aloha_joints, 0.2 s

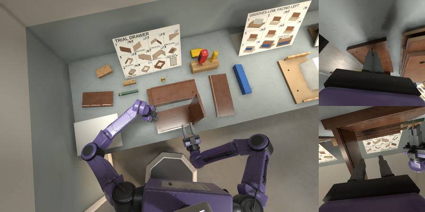R joints 78 28 46 125 -74 114 -97, 428 -35 935, 95 31 -8, -31 95 0, 40. L joints 48 51 118 100 60 90 90, 472 160 877, -10 -41 -90, 97 -22 0, 4. Torso joints 802. Base. Camera 274 109 2008, 24 3 -97, 7 -100 -1
[0.832, 0.887, 2.063, 1.744, 1.041, 1.579, 1.574, 0.05, 1.355, 0.483, 0.796, 2.185, -1.285, 1.988, -1.686, 0.42, 0.802, 0.000, 0.000, 0.000]

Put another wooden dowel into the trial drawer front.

[0.830, 0.880, 2.059, 1.735, 1.037, 1.573, 1.574, 0.00, 1.355, 0.483, 0.796, 2.185, -1.284, 1.987, -1.685, 0.42, 0.802, 0.000, 0.000, 0.000]
